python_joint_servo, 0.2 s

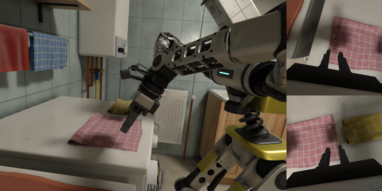R joints 117 17 -115 110 -102 69 101, 466 -37 914, 50 -5 -87, -9 -100 0, 26. L joints 120 49 -123 117 -102 58 63, 489 192 914, 47 -7 -88, -14 -99 0, 26. Torso joints 326. Base. Camera 488 687 1120, -8 -97 -22, -99 7 8
right.servo_j([2.038, 0.293, -2.010, 1.919, -1.780, 1.211, 1.756])
right.gripper.move(0.026)
left.servo_j([2.100, 0.855, -2.147, 2.034, -1.783, 1.012, 1.092])
left.gripper.move(0.026)
torso.move(0.326)
base.move(0.000, 0.000, 0.000)

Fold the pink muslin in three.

right.servo_j([2.038, 0.246, -2.051, 2.018, -1.942, 1.245, 1.959])
left.servo_j([2.074, 0.936, -2.178, 2.163, -2.026, 0.963, 1.231])
